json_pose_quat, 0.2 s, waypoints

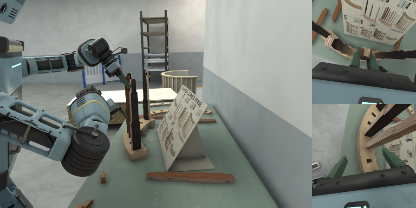R 444 26 140, 53 41 -74, 84 -15 52, 100. L 527 55 302, 54 -19 -82, -33 -94 0, 18. Base. Camera 251 -849 471, 40 87 -27, 90 -42 -2
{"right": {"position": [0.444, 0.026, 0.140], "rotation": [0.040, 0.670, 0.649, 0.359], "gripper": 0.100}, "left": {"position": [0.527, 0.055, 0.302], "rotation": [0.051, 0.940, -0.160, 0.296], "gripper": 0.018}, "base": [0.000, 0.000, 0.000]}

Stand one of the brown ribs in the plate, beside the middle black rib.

{"right": {"position": [0.445, 0.026, 0.140]}, "left": {"position": [0.527, 0.055, 0.298], "rotation": [0.051, 0.941, -0.160, 0.295], "gripper": 0.000}}
